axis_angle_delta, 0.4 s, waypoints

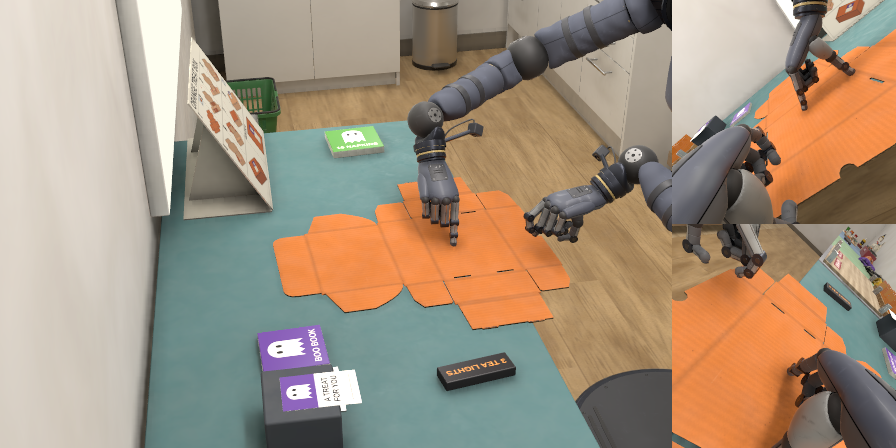R 555 -76 14, 0 0 -100, -9 100 0, 71, tips 15 -12 123, 15 104 124, 6 44 74, -10 40 66, -22 39 60. L 377 26 26, 32 3 -95, -94 -9 -33, 26, tips 16 -18 107, 16 -75 108, 6 -43 74, -10 -40 66, -22 -39 60. Base. Camera 875 1506 952, -5 -87 -50, -100 8 -4

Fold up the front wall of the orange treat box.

right position: 0.1 0.0 -1.7; rotation: -0.47 -0.59 -0.66 0.3; gripper: 7.1; thumb: 0.0 0.0 0.0; index: 0.1 0.1 0.0; middle: 0.0 0.0 0.1; ring: 0.0 0.0 0.0; little: 0.0 0.0 0.0
left position: 0.1 -0.4 -1.2; rotation: -0.52 -0.73 -0.45 0.2; gripper: 2.6; thumb: 0.0 0.0 0.0; index: 0.0 0.0 0.0; middle: 0.0 0.0 0.0; ring: 0.0 0.1 0.0; little: 0.0 0.0 0.0
base: 0.0 0.0 0.0
